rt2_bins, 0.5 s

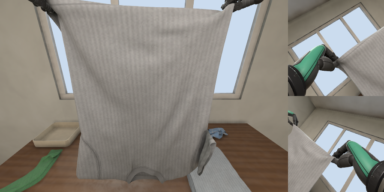R 466 -218 1585, 58 58 -57, 41 40 82, 0, tips 17 38 125, 21 52 126, 5 49 126, -12 47 121, -28 49 109. L 462 239 1586, 71 -32 -63, -58 26 -77, 0, tips 14 -43 124, 22 -50 125, 4 -49 125, -13 -47 122, -28 -49 110. Base. Head 0 20. Camera 102 0 1479, 93 0 -36, 0 -100 0

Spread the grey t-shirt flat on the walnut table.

0 129 128 161 128 128 128 255 128 128 128 128 128 128 128 128 128 128 128 128 128 128 128 129 128 161 128 128 128 255 128 128 128 128 128 128 128 128 128 128 128 128 128 128 128 128 128 128 128 128
